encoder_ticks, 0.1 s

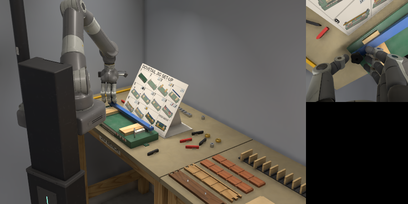R joints -42 46 -27 99 17 48 140, 581 214 101, 0 0 -100, -89 -46 0, 46, tips 0 -36 176, 30 32 178, 0 34 179, -30 33 178. Torso joints 881. Base. Camera -1189 -1150 1053, 78 48 -40, 52 -85 0
1566,2572,1746,3180,2236,2600,3643,46,0,-36,176,30,32,178,0,34,179,-30,33,178,881,0,0,2048

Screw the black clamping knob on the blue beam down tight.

1598,2559,1789,3179,2190,2589,3505,46,0,-36,175,30,33,178,0,34,179,-30,33,178,881,0,0,2048
